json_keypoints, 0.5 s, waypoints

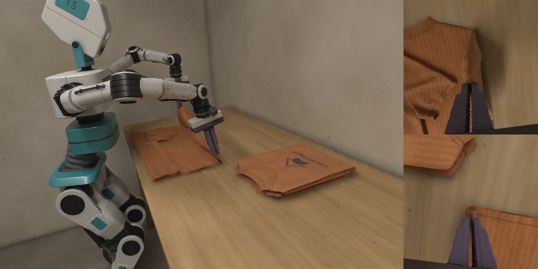R 554 -255 853, 19 4 -98, -96 -21 -19, 5. L 461 245 950, -1 0 -100, 98 20 -1, 5. Base. Camera 382 -1265 1284, 12 94 -32, 98 -16 -10
{"right": {"points": [531.7, -259.1, 970.9, 566.5, -252.3, 855.5, 542.2, -257.5, 850.7]}, "left": {"points": [462.0, 244.7, 1070.4, 472.7, 247.1, 950.3, 448.6, 242.0, 950.6]}, "base": [0.0, 0.0, 0.000]}

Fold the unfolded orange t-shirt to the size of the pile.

{"right": {"points": [530.7, -261.9, 971.0, 566.0, -254.9, 855.7, 540.2, -260.4, 850.6]}, "left": {"points": [463.0, 242.5, 1071.6, 474.7, 244.9, 951.4, 448.8, 239.7, 951.7]}, "base": [0.0, 0.0, 0.006]}
